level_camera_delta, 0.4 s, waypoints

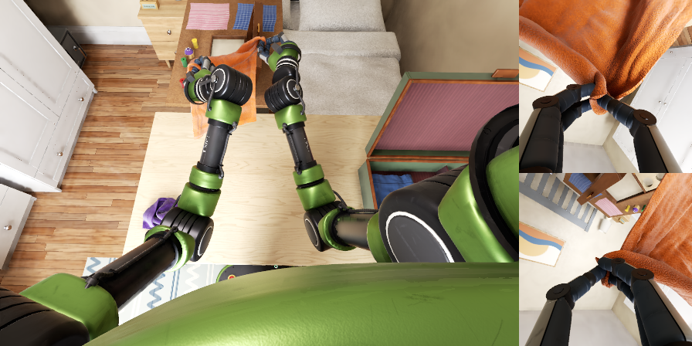R 22 530 662, -40 32 86, -70 50 -51, 0, tips 0 -7 144, 12 -1 146, -12 5 147. L -186 535 560, -30 37 88, -79 42 -45, 0, tips 0 -4 141, 12 -20 145, -12 -20 145. Base. Head -15 66. Camera 1027, 0 91 40, 100 0 0

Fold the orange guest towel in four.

R453500504500495500500t500527483i500479487m500476487 L458499495500496500500t500482488i500519493m500518494 B493488481
